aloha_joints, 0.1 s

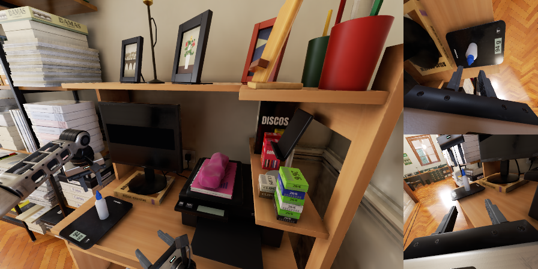R joints 50 2 -99 80 -54 -21 -71, 394 251 853, 40 91 -14, 91 -40 0, 64. L joints 52 59 -29 65 55 -96 -130, 491 555 931, 14 13 -98, -86 51 -5, 36. Torso joints 402. Camera 130 24 1316, 91 24 -34, 25 -97 0
[0.905, 1.033, -0.502, 1.141, 0.957, -1.683, -2.264, 0.33, 0.880, 0.034, -1.720, 1.403, -0.934, -0.362, -1.241, 0.58, 0.402]

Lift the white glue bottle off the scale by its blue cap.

[1.039, 0.966, -0.567, 0.955, 0.977, -1.755, -2.599, 0.33, 0.880, 0.034, -1.721, 1.403, -0.932, -0.363, -1.241, 0.58, 0.402]
